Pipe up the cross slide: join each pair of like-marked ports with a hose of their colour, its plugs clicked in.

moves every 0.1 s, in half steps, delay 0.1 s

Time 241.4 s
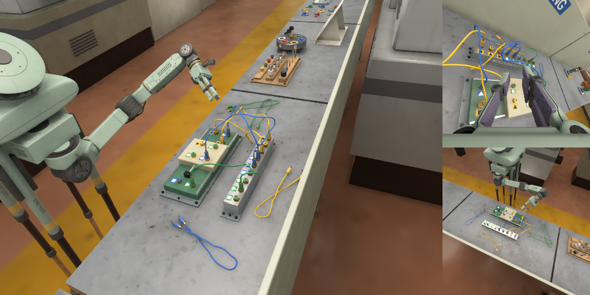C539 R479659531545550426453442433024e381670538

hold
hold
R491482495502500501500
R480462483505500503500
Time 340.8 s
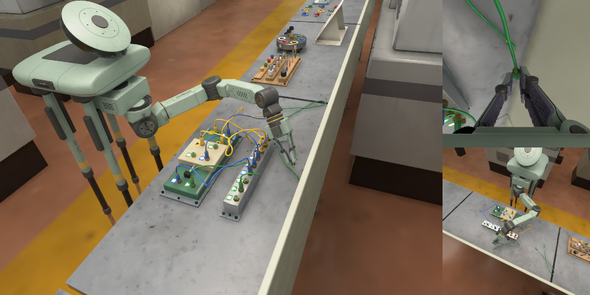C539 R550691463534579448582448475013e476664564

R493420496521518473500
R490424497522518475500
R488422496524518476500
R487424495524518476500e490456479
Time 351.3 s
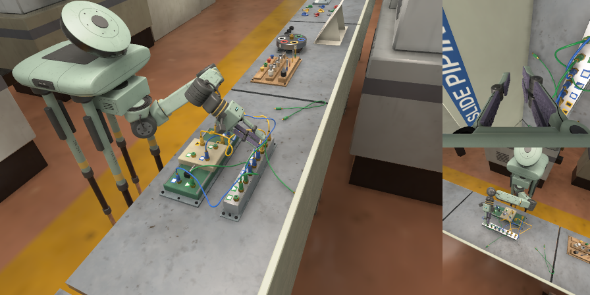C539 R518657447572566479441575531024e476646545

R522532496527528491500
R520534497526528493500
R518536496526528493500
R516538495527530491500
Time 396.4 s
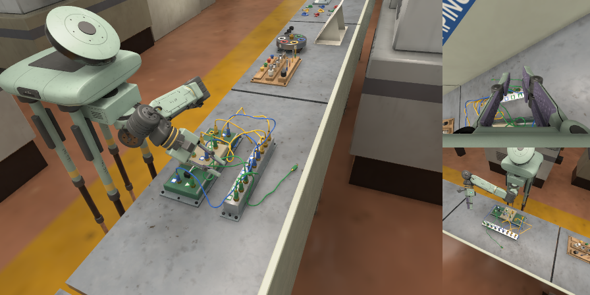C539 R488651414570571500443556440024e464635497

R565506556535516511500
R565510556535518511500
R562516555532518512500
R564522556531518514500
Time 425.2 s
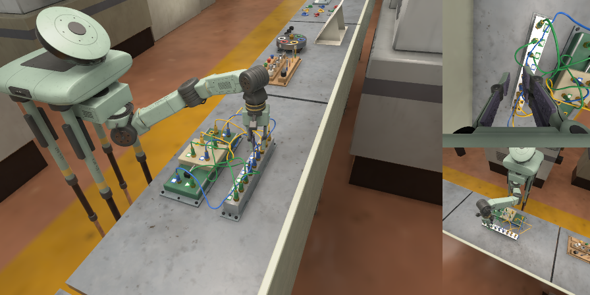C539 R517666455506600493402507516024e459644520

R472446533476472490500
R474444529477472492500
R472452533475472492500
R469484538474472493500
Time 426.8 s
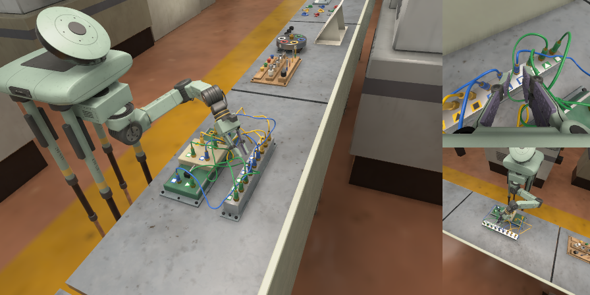C539 R504690469541571443418501443024e441677580

Re500506500
hold
hold
R508514489
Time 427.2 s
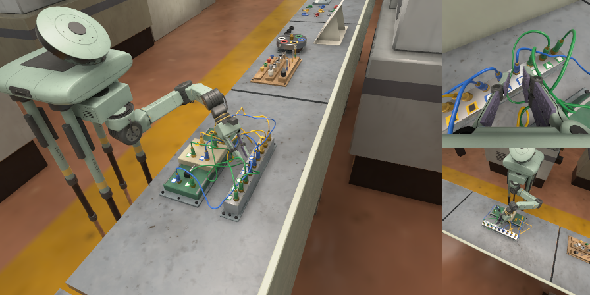C539 R504693469541571442418500443024e441680580

R516524479
R517526475
R515520481
R509514487500500500500
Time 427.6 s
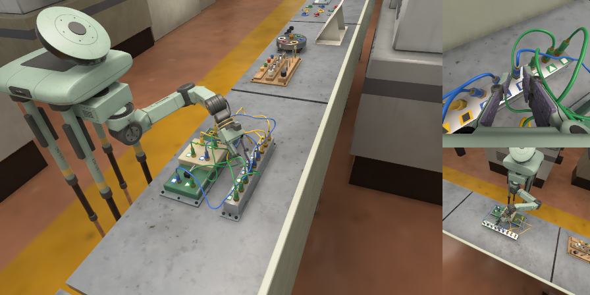C539 R507697465541571442418500443024e443681577

R506512492
R505506496
hold
hold
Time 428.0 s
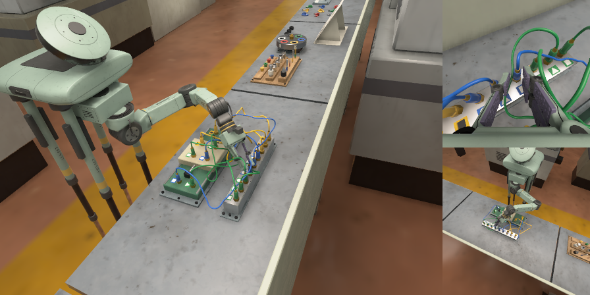C539 R508699463541571442418500443024e445682576

R500500500500500500476
hold
hold
hold
hold
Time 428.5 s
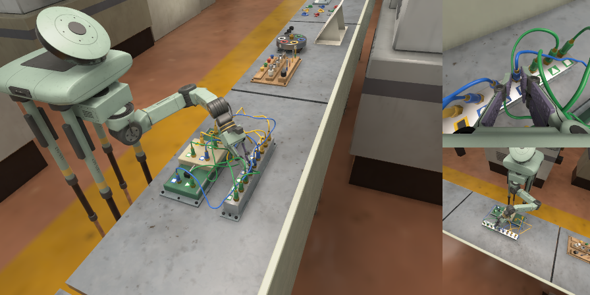C539 R508699463541571442418500443014e445682576

hold
hold
hold
hold
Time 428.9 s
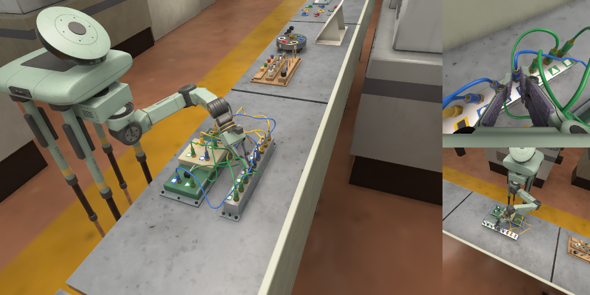C539 R508699463541571442418500443013e445682576

hold
hold
R500500500504500502500
R498498499506500501500
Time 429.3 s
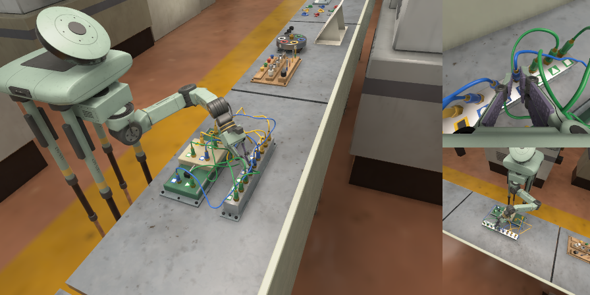C539 R508699463541571442418500443013e445682576

hold
R498500499
R500508500502500501500
R500516500504500502500
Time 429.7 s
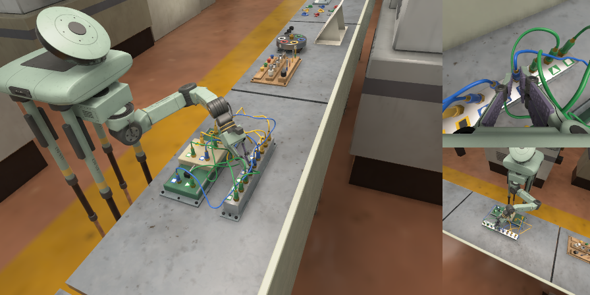C539 R508699463540572444418502443013e446680575

R501522498504500505500
R501528498
R501532498506500505500
R502532496508500506500
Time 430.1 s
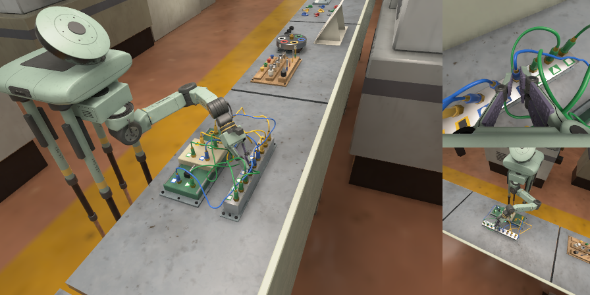C539 R508700463540573444418502443013e446680575

R502532496
hold
hold
R501520498504500505500
R500508500501500503500
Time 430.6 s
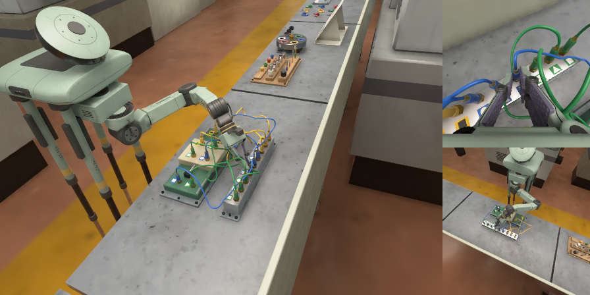C539 R508700463540573445418502443013e446680574

R500502500
R500498500501500503511
hold
hold
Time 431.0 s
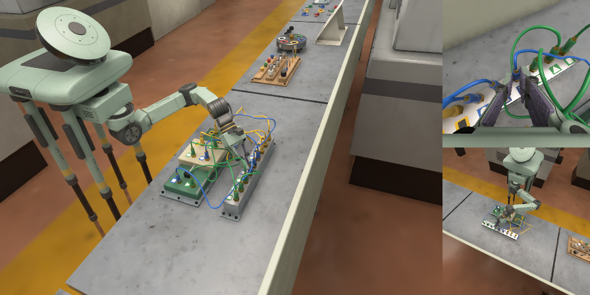C539 R508700463540573445418502443014e446680574

hold
hold
R498498504
R495494504
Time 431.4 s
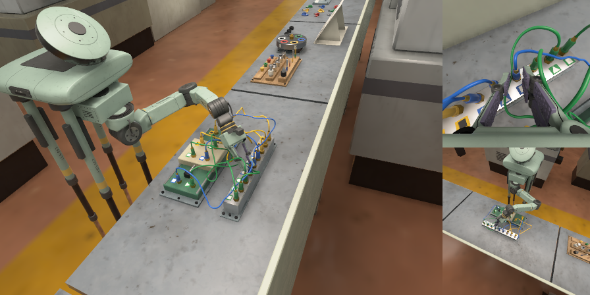C539 R508699463540574445418501443024e446680574

R493488510
R490480515
R485470519
R484462523
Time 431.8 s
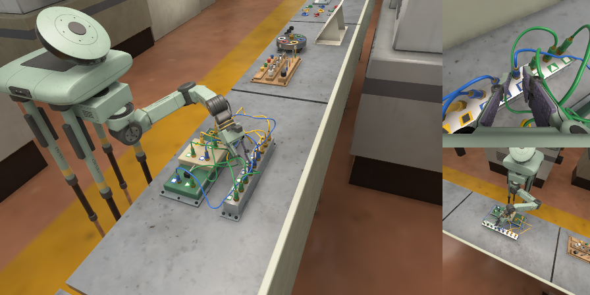C539 R507697465540573445418502443024e444679576

R487444520
R491428513
R492414511
R490410511
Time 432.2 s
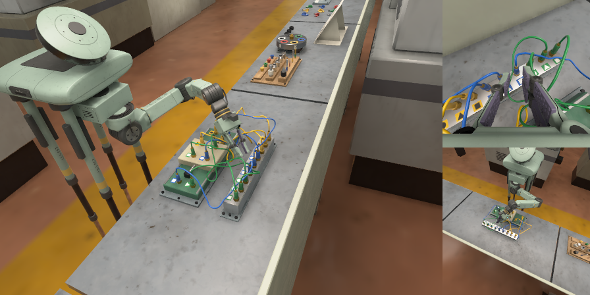C539 R504683469540574445418502443024e442671577

R491408513
R492406511
R492408511
R490412511
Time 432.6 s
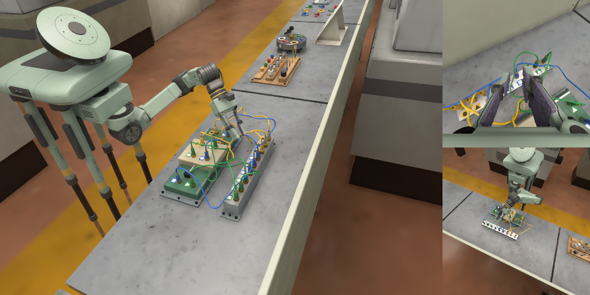C539 R502662472540574445418501443024e441660575

R493424510
R495436509
R497466505
hold
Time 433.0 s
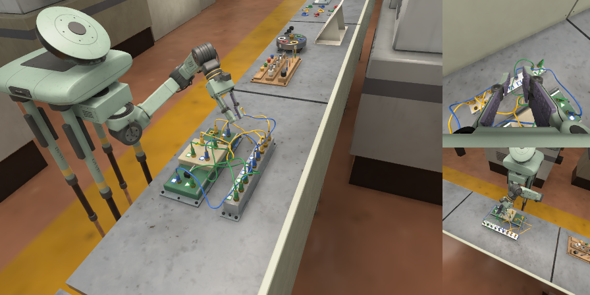C539 R500648474540574445418501443024e440654573

hold
hold
R500500500
hold
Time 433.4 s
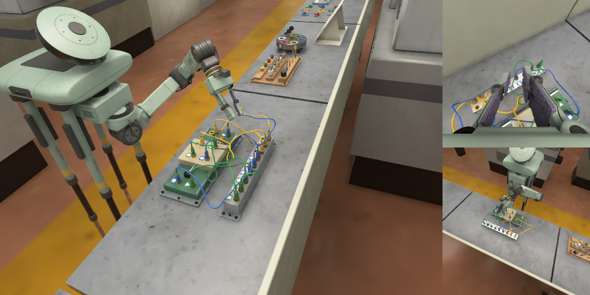C539 R500647474540574445418501443024e440653573

hold
hold
hold
hold
